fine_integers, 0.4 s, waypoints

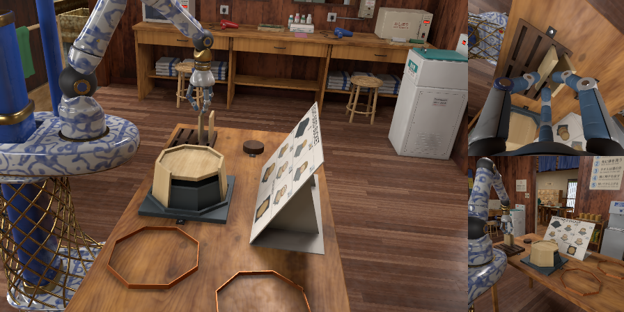R 444 197 141, 0 0 -100, 99 -17 0, 24, tips 0 -20 146, 17 10 146, -17 10 147. Base. Camera 451 -1262 684, 8 89 -45, 100 -6 5
44425,19678,14105,-23972,-20266,-23,2397,0,-1976,14647,1741,1010,14633,-1725,1028,14663,0,0,0

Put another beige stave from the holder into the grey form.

44493,19621,12172,-24038,-20322,-23,1466,0,-1476,14647,1341,810,14633,-1312,713,14664,-5,-4,1
